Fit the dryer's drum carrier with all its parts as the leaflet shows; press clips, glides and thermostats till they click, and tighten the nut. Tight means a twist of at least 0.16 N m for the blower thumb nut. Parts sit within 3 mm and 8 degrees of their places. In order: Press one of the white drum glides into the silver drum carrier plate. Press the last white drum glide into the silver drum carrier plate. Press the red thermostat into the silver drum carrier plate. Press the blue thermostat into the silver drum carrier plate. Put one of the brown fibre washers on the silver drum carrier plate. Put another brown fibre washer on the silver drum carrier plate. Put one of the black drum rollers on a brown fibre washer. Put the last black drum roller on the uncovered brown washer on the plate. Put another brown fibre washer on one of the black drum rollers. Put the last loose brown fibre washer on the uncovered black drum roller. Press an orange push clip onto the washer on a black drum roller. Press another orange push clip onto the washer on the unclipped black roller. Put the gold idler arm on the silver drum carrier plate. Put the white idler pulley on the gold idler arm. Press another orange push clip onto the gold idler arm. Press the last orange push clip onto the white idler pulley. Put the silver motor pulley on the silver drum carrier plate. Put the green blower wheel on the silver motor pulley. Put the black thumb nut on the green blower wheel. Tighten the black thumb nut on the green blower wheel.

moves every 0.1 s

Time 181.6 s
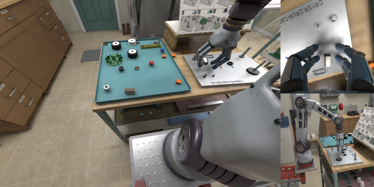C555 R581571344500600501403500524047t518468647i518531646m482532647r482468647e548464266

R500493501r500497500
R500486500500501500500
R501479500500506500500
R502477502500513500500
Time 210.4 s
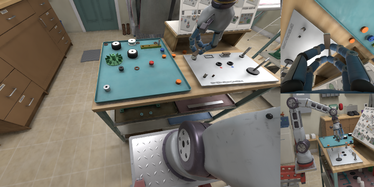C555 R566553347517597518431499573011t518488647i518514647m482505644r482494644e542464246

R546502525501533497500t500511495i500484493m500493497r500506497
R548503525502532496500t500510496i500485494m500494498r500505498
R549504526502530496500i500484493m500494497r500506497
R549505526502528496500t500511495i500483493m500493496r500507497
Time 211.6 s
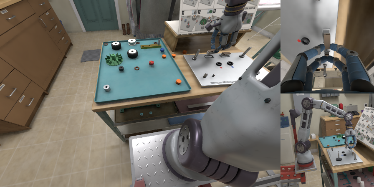C555 R600563365531595502492500600011t518488647i518514647m482505644r482494644e553468281

Ri500482492m500491496
R500500499500500502500
R501502499501500506500
R503503499501500511500
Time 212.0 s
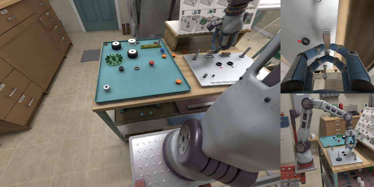C555 R600563364526597503492499600011t518488647i518514647m482505644r482494644e553468281

R503505499500500514500t500512495m500492496r500508496
R503506500500500513500
R502508500500500510500
R502506500
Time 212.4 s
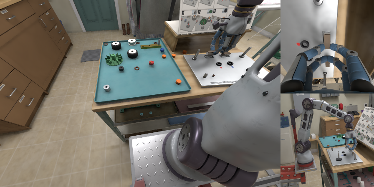C555 R601566364510599503493498600011t518488647i518514647m482505644r482494644e557469283

R501503500500500502500
R500501500i500483493r500507497
hold
hold
R500503500
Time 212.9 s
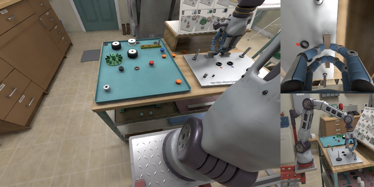C555 R601567364509600503493498600011t518488647i518514647m482505644r482493644e558469284

R500505499
R500507499t500511495m500493497
R500507500
R500508500
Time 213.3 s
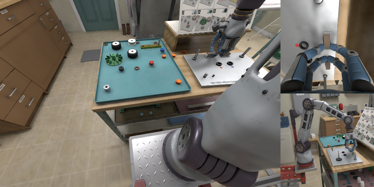C555 R601568364509600503493498600011t518487647i518514646m482505644r482493644e558469284

R500509500t500514494i500483493m500491495r500509495
R500508500t500516493m500489494r500511494
Rt500517493
R500503500m500489494
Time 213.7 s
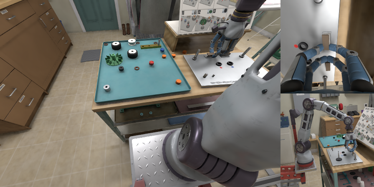C555 R601570364509600503493497600010t518485647i518511644m482505644r482494643e558469285

R500501500
hold
hold
hold
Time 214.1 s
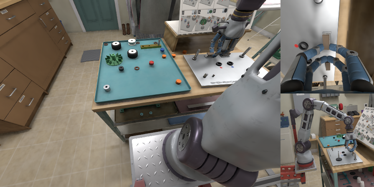C555 R601569364509600503493498600010t518485647i518512645m482505643r482494643e558469284

R500495501
R500487501
R500482501t500518492i500483493
R500481501
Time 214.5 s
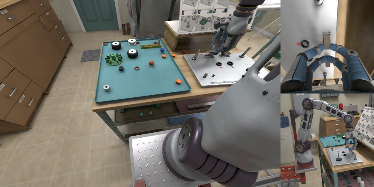C555 R601565364509600503493498600010t518487647i518514646m482505643r482494643e558469283

R500488500t500515493i500481492r500511495
Ri500481492m500490495r500510495
hold
Rt500513494i500482493m500491496r500509496
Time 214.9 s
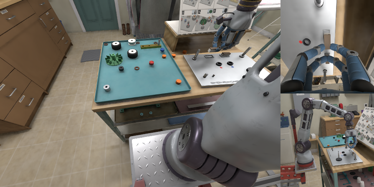C555 R601562364509600503493498600010t518488647i518514647m482505643r482494643e557468282

hold
R500503500
R500509499499500501500
R500512499498500502500i500482493m500492496r500508497
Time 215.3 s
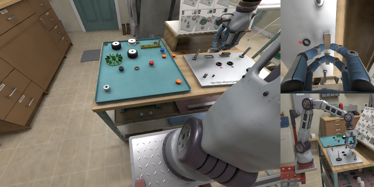C555 R601563364509600503493498600011t518488646i518515647m482505644r482494643e557469283

R500512499t500512495
R500508500i500483493
hold
hold
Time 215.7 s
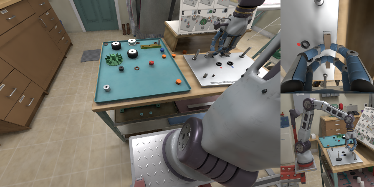C555 R601567364508600501493500600011t518488647i518515647m482505644r482493644e558469285

Rt500511496i500484494m500493497r500507497
Rt500511495m500494497
Rr500506497
R501503500t500510496i500486495m500495498r500505498
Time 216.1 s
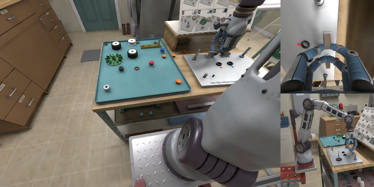C555 R601567364508600501493499600011t518488647i518515647m482505644r482493644e558469285

R501505500t500509496
R500507500m500495498
R500506500r500504498
R500507500
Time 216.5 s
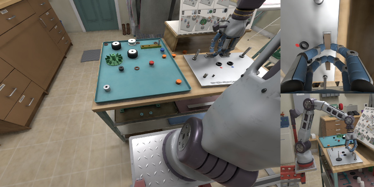C555 R601569364508600501493499600011t518488647i518515647m482506644r482493644e559470285

R500509500
R500508500499501500500t500511495i500483493m500492496r500508496
Rt500513494i500480491m500490494r500510495
R501502500t500514494i500479491m500488494r500512494
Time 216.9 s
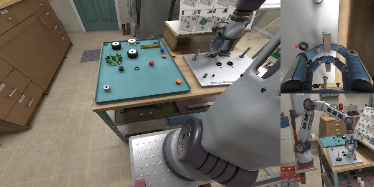C555 R601570364507600501493500600010t518488646i518514647m482505644r482493644e559470286

R501500499t500516493i500477490m500487493r500513493
R500500500i500476489m500486493r500514493
R500500500
hold
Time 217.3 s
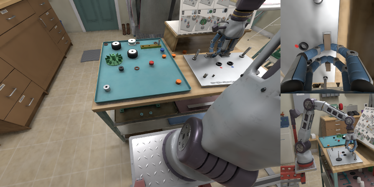C555 R601570364507600500493500600010t518488646i518514647m482505643r482494643e559470286

hold
R501493500
R502485500
R503480500
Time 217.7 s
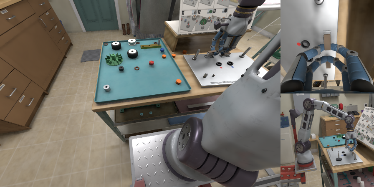C555 R602566364507600500493500600010t518488646i518514647m482505643r482494643e559470285

R504482501
R504489501
R502496500
hold
hold
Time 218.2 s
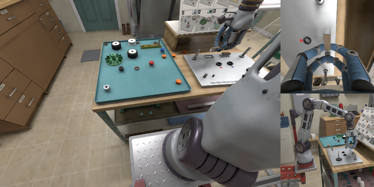C555 R603562364507600500494500600010t518488646i518514647m482505643r482494643e559469284

hold
R499507500500500504500
R498513500500500509500
R497517500500500510500
R498515501500500508500
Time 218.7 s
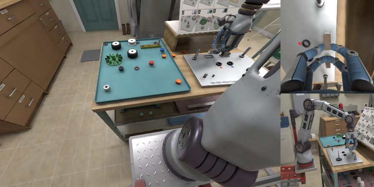C555 R602565364500600500494500600010t518488646i518514647m482505643r482494643e561470286

R499511500
hold
hold
hold
R500502500
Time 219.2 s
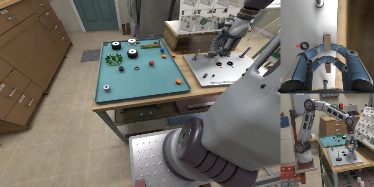C555 R602569364495600500493500600010t518488646i518514647m482505643r482494643e562471288

R500505501
R500507501
R500507500
R500508499
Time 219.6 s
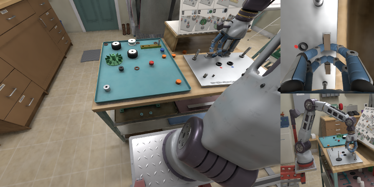C555 R602570364495600500493499600010t518488646i518514646m482505643r482494643e563471288

R499509500
R499509500
Rt500518492i500480492
R500505500
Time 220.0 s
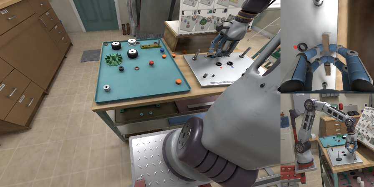C555 R602571364495600501493499600010t518486647i518511644m482505643r482494643e563471289

R500502500
hold
hold
hold
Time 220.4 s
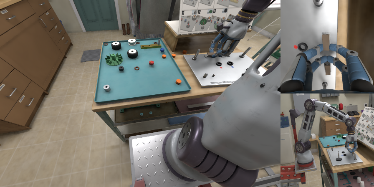C555 R602571364495600500493499600010t518486647i518512645m482505643r482494643e563471289

R499497500
R499492500
R500488500t500519491
R500487501
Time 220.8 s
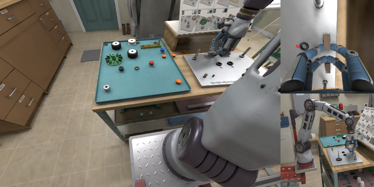C555 R601568364495600500493500600010t518488647i518514646m482505643r482494643e562471288

R500491501t500516492m500488494r500513494
Ri500479491r500512494
Rt500515493
hold
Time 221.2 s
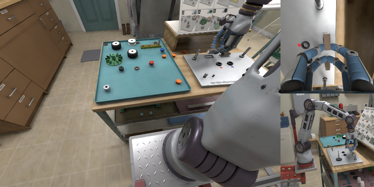C555 R601566365495600500493500600010t518488646i518514647m482505643r482494643e562471287

hold
R500505499499501501500
R501510498
hold
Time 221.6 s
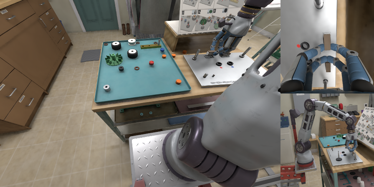C555 R602568364494600499494500600010t518488646i518514647m482505643r482494643e563471288

R500503499
hold
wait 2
R500503500
R500505500
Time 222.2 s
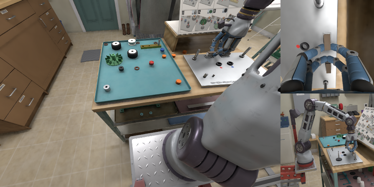C555 R602569364494600499494500600010t518488646i518514647m482505643r482494643e563471288

R500507500
R500507500
R500507500
R500507500
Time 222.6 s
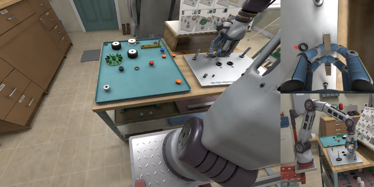C555 R602571364494600500494500600010t518488646i518514646m482505643r482494643e563472289

R500507500
Rt501516493i499478491r500513494
R500505499t501517492i499477490m500486493r500514493
R500502499i499477490
Rt500517492i499477490
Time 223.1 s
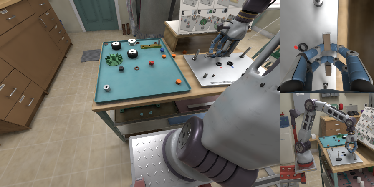C555 R602571364494600500494500600010t519488646i518514646m482505643r482494643e563472289

Ri499477490
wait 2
R500502500t500509497i500488496m500493497r500507497
Rt501500500i500499500m500499500r500501500
R500501500t500499500i500501500m500501500r500499500
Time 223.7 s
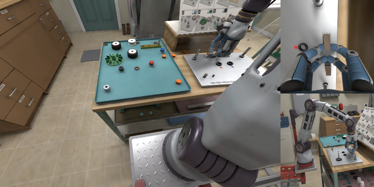C555 R602571364494600500494500600011t519487647i518514647m482505644r482493644e563472289

R500500500
R500489500t500500499i500501499m500501499r500499499
R499479500500500498500t500499500i500501500
R495480500501500493500t500495500i500504500m500505500r500495500
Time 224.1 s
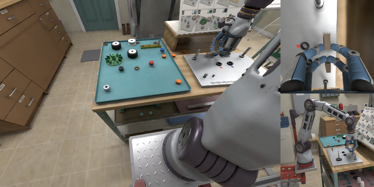C555 R602567364495600500494500600015t519485646i518517646m482507643r482492643e562471288

R490490500501500489500t500494500i500505500m500509502r500493502
R489497500501500489500t500496500i500503500m500510503r500492503
R493499500501500492500m500508502r500493502
R497500500500500495500i500499500m500505501
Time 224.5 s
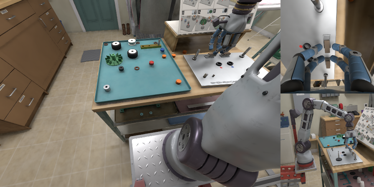C555 R598565364508600501494500600024t519480647i518520647m482516646r482484646e557469283

R499500500m500503501r500497501
hold
hold
Rt500502500i500499500m500499500r500501500
Rt500505500i500495500m500495500r500505500
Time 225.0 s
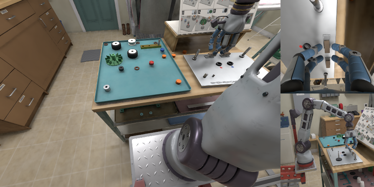C555 R598565364510599501494500600023t519481647i518519646m482519647r482481647e556469283

Rt500505500
Rt500505500i500495500m500495500r500505500
Rt500505500i500495500m500495500r500505500
Rt500505500i500495500m500495500r500505500
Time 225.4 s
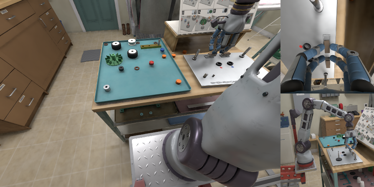C555 R598565364510599501494500600011t519487647i518514647m482513647r482486647e556469283

Rt500505500i500495500m500495500r500505500
Rt500505500i500495500m500495500r500505500
Rt500505500i500495500m500495500r500505500
Rt500504500i500495500m500495500r500505500
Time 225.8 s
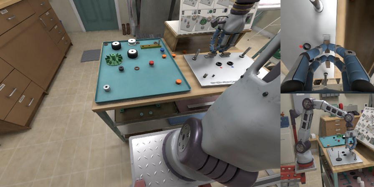C555 R598565364510599501494500600000t519493647i518508647m482508647r482492647e556469283

R500501500t500504499i500495498m500494498r500505498
R500504500t500511494i500484492m500484492r500516492
R500507500t500519489i500473484m500473484r500527484
R500508500t500523487i500468480m500468480r500532480
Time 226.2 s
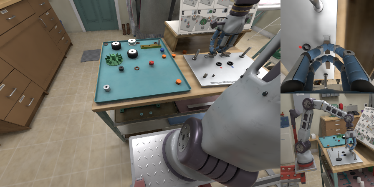C555 R598566364510599501494500600000t519496646i518506646m482505646r482495646e557469284

R500506500m500469480r500531480
R500507499
hold
hold
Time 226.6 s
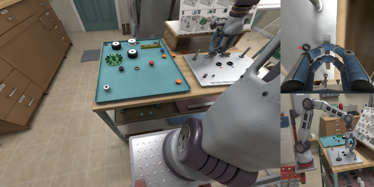C555 R598566364510599501494499600000t519496646i518506646m482505646r482495646e557469284

R501500500499500499500
R503494500499500497500
R508492501500499491500
R513495501501499486500
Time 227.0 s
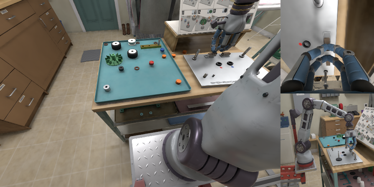C555 R600564364518598501494500600000t519496646i518506646m482505646r482495646e556468283

R517499501501499483500
R518499501502499483500
R514499502501499486500
R509500501501499490500
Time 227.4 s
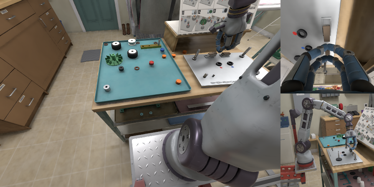C555 R607564365537593503493500600000t519496646i518506646m482505646r482495646e554468282

R505501501
R502500500500500498500
R500500500500500499500
hold
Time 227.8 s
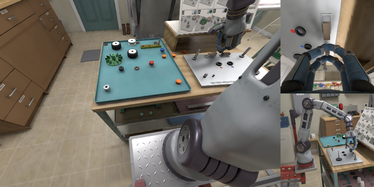C555 R608564365541591503492500600000t519496646i518506646m482505646r482495646e554468282

hold
R499505500500500501500
R498510500500500502500
R497511500
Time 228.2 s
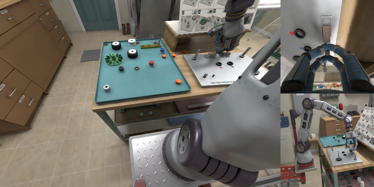C555 R608566365539592503492500600000t519496646i518506646m482505646r482495646e554468283

R496508500
R495505499
R495502499
R495500500
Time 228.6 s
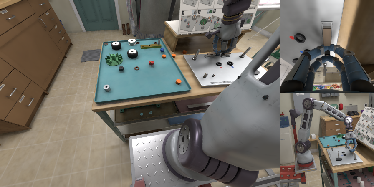C555 R606568365539592503492500600000t519496646i518506646m482505646r482495646e554468283

R495500500
R495500500
R495500499
hold
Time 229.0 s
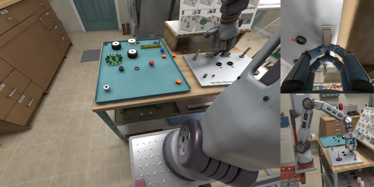C555 R604568364539592503492500600000t519496646i518506646m482505646r482495646e553468283

R499500500t500521487
R502498501
R504495500500500501500
R502491500500500503500t500519489i500472483m500472483r500527483
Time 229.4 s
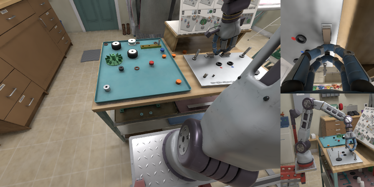C555 R605567364538592503492500600000t519496646i518506646m482505646r482495646e553468282

R497489500499500506500t500520488i500470481m500471481r500529481
R493492499499500510500t500521487i500469480m500469480r500530480
R491497499499500512500
R492500500499500511500
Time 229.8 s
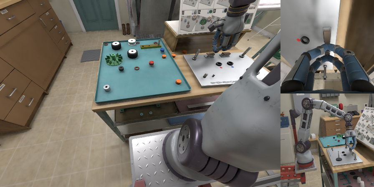C555 R601564364525597502492500600000t519496646i518506646m482505646r482495646e554468282

R494501500499500508500
R497500500500500505500
hold
hold
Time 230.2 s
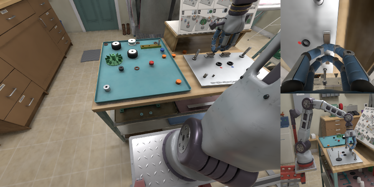C555 R600564364520598502492500600000t519496646i518506646m482505646r482495646e555468282

hold
R497502500500500502500
R494503499499500504500
R494505499499500504500
R497506500
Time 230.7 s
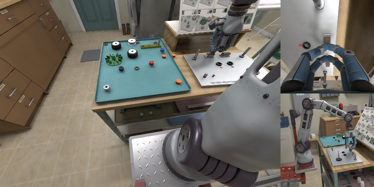C555 R598565364516599501492500600000t519496646i518506646m482505646r482495646e555468283

R499506500
R500505500
R500505500
hold
hold
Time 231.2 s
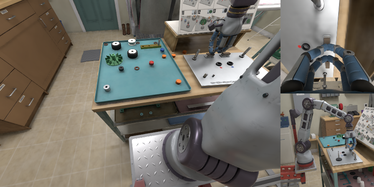C555 R598566364515599501492500600000t519496646i518506646m482505646r482495646e556468283

R500500500t500517489i500473483m500473483r500526483
R500495500t500502496i500491493m500491493r500509493
R500488500t500484501i500512500m500513500r500487500
R498482500t500479501i500521501m500521501r500479501
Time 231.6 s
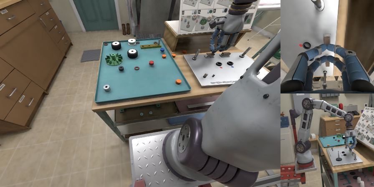C555 R598563364515599501492500600005t519488646i518509644m482509645r482491645e555468282

R492479499500498500500
R483479498500494501500
R468482495500489502500
R455487493499485503500
